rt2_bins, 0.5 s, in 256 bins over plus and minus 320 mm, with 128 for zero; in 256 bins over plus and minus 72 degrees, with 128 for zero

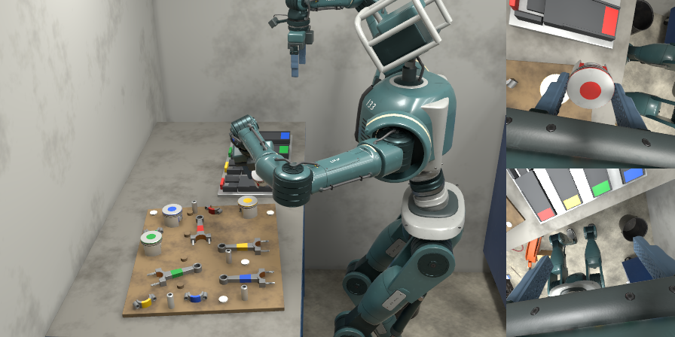R 369 -194 357, 0 0 -100, 0 -100 0, 110. L 421 119 141, -8 -45 -89, -98 -11 14, 57. Base. Camera 16 1644 1025, 24 -84 -48, -97 -25 -4

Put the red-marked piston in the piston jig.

0 128 128 128 128 128 128 0 126 93 132 94 106 102 145 128 128 128
